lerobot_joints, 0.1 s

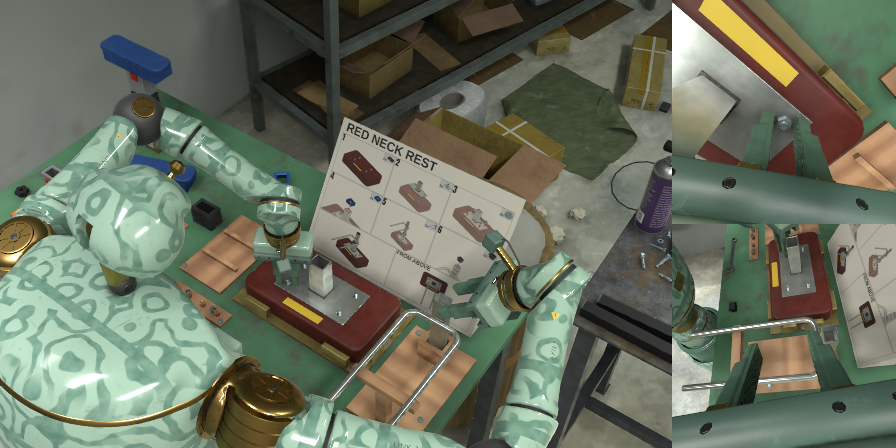R joints 66 63 -41 90 -97 115 -104, 470 -295 261, -7 74 -67, 100 9 -1, 47. L joints 109 17 -122 98 -102 70 -94, 460 70 70, 0 -1 -100, -48 87 -1, 21. Torso joints 323. Base. Camera -290 -664 1298, 54 44 -72, 61 -79 -2
{"right_j1.pos": 66.5, "right_j2.pos": 62.6, "right_j3.pos": -41.1, "right_j4.pos": 90.0, "right_j5.pos": -96.8, "right_j6.pos": 115.2, "right_j7.pos": -104.2, "right_grip.pos": 42, "left_j1.pos": 108.8, "left_j2.pos": 16.8, "left_j3.pos": -122.4, "left_j4.pos": 98.1, "left_j5.pos": -101.8, "left_j6.pos": 70.2, "left_j7.pos": -94.2, "left_grip.pos": 19, "t1.pos": 322.9, "forward.pos": 0.0, "left.pos": 0.0, "turn_left.pos": 0.0}

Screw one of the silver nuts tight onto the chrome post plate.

{"right_j1.pos": 66.5, "right_j2.pos": 62.6, "right_j3.pos": -41.2, "right_j4.pos": 90.0, "right_j5.pos": -96.8, "right_j6.pos": 115.3, "right_j7.pos": -104.2, "right_grip.pos": 42, "left_j1.pos": 107.5, "left_j2.pos": 17.5, "left_j3.pos": -120.5, "left_j4.pos": 98.0, "left_j5.pos": -103.6, "left_j6.pos": 72.1, "left_j7.pos": -65.6, "left_grip.pos": 19, "t1.pos": 322.9, "forward.pos": 0.0, "left.pos": 0.0, "turn_left.pos": 0.0}
